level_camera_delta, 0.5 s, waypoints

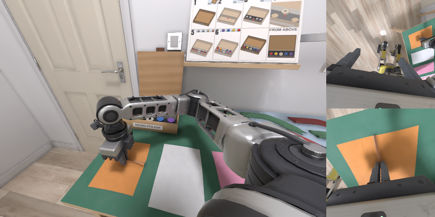R -142 357 248, 0 100 0, 15 0 99, 4. L -367 -6 -32, 0 100 0, 74 0 67, 110. Base. Head -42 30. Camera 372, 0 50 87, 100 0 0

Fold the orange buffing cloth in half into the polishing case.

R501465500500500500496 L500500500 B500500500
